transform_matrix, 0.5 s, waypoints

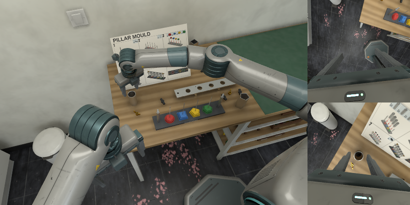R 777 116 118, 21 0 -98, 0 -100 0, 65. L 402 359 330, 0 0 -100, 0 -100 0, 128. Base. Camera 206 358 897, 46 -31 -83, -61 -79 -5
right matrix: 0.977 -0.002 0.211 0.777 -0.002 -1.000 0.000 0.116 0.211 -0.001 -0.977 0.118; gripper: 0.065
left matrix: 1.000 0.001 -0.002 0.402 0.001 -1.000 0.000 0.359 -0.002 0.000 -1.000 0.330; gripper: 0.128
base: 0.000 0.000 0.000

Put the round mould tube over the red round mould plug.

right matrix: 0.979 0.006 0.205 0.776 0.005 -1.000 0.005 0.115 0.205 -0.004 -0.979 0.076
left matrix: 1.000 0.001 -0.003 0.402 0.001 -1.000 0.000 0.359 -0.003 0.000 -1.000 0.330
